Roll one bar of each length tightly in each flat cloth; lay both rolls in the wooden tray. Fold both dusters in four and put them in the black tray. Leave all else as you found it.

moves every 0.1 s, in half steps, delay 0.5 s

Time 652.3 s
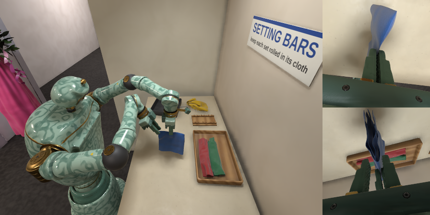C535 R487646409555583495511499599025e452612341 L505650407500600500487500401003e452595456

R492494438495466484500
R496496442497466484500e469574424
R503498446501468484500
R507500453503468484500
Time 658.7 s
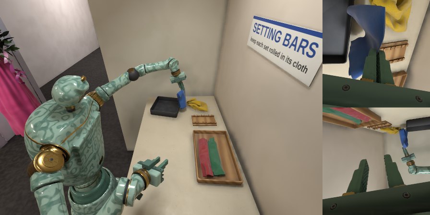C535 R493641359551535579414516549029e413663287 L534647521536593490589462476003e444607513

hold
hold
hold
hold
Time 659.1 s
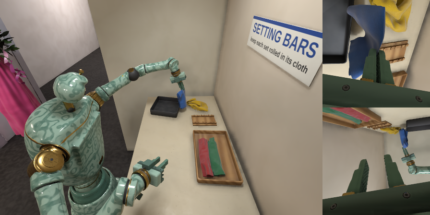C535 R493641359551535579414516549029e413663287 L534647521536593490589462476003e444607513

hold
hold
hold
hold
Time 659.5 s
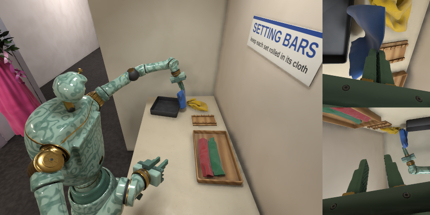C535 R493641359551535579414516549029e413663287 L534647521536593490589462476003e444607513

hold
hold
L494498501 B502500500
L492498501 B504500500
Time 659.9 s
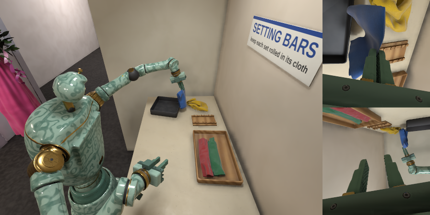C535 R493641359551535579414516549029e413663287 L534647521536593490589462476003e444607513

L489498501 B506500500
L483498502 B508500500
L477498502 B510500500
L476498501 B511500500
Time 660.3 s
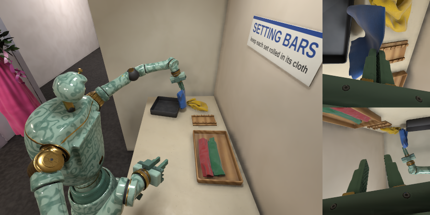C535 R494641359551535579414516549029e413663287 L534647521536593490589462476003e444607513

L473498501 B513500500
L470498502 B514500500
L470500502 B515500500
L467500502 B515500500
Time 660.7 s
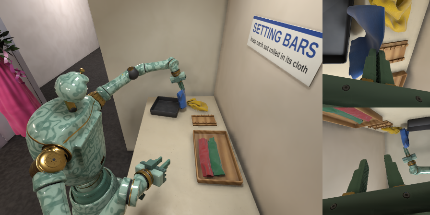C535 R496641359551535579414516549029e415663287 L534647521536593490589462476003e443606516

L465498502 B516500501
L465498502 B516500501
L467498502 B517500500
L466498500 B517500500
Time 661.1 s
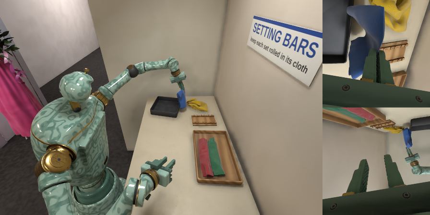C535 R502641358551535579414516549029e420663286 L534647521537592490589462476003e442605522

L467498502 B516500500
L466498503 B515500500
L467498502 B515500500
L473500501 B514500500
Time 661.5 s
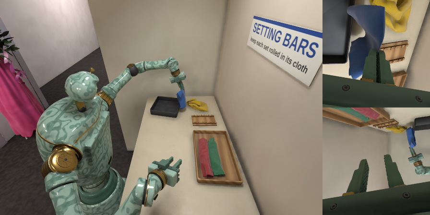C535 R509641358551535579414516548029e427663286 L534647521537592490589462476003e442605528

L476498501 B512500500
L476498501 B511500500
L479498501e484496507 B510500500
L484498500e488498505 B508500500
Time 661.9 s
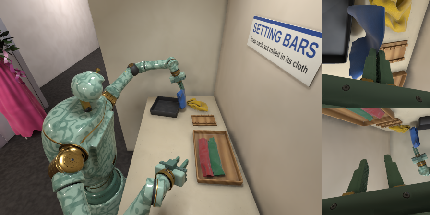C535 R515641358551535579414516548029e434663286 L534647521537592490589462476003e442606532

L487498500e491502505 B506500500
hold
L494498501 B502500500
hold
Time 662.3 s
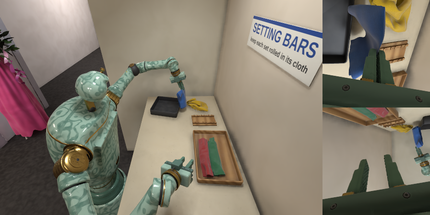C535 R521641358551535579414516549029e440663285 L534647521537593490589462476003e443607535

hold
hold
hold
hold
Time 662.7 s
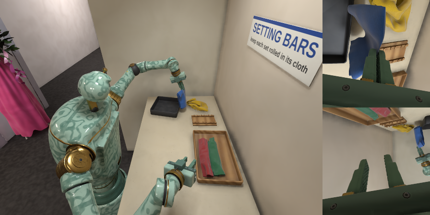C535 R523641358551535579414516549029e442663285 L534647521536593490589462476003e443607535

hold
L506498499504500514500
L513498497508500528500e558472457
L516500493510500534500e574476444
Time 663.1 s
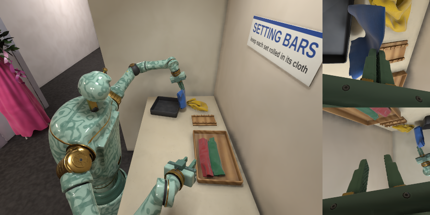C535 R523641357551535579414516549029e442663285 L534647521536593490589462476003e443607536

L515506494510500532500e571486445
L511514496508500525500e558498455
L508526496506500518500e543514470
L506538499504500511500e528518484
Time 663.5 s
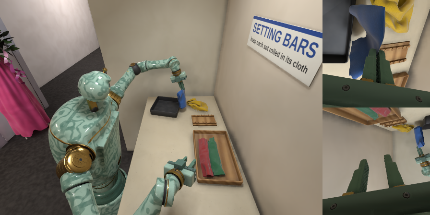C535 R523641358551535579414516549029e442663285 L535646521530595491592468475003e445606534

L503538500502500507500e515518494
L500522500e507508498
L500508500502500501500e504504498
Le503498497
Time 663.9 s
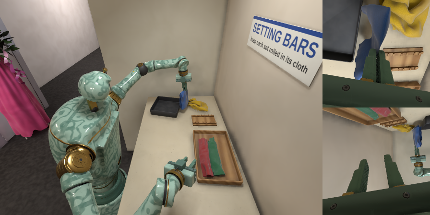C535 R523641357551535579414516549029e442663285 L538650520509600497596491474003e462604522

hold
hold
hold
hold
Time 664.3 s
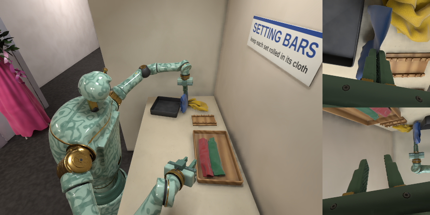C535 R523641358551535579414516549029e442663285 L539655520505600498596494474003e464606521

hold
hold
L497498500
hold
